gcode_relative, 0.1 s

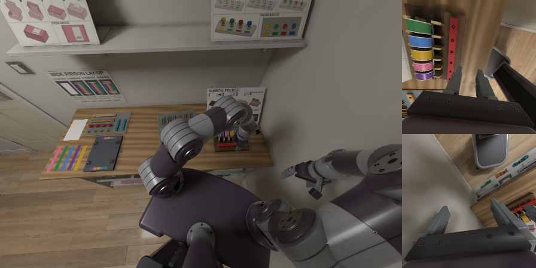R 277 -320 307, 0 0 -100, 0 100 0, 94. L 427 -57 160, -1 0 -100, -91 -40 1, 34. Base. Head 21 59. Camera 5 23 914, 48 19 -86, 36 -93 0

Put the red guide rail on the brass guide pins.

M2
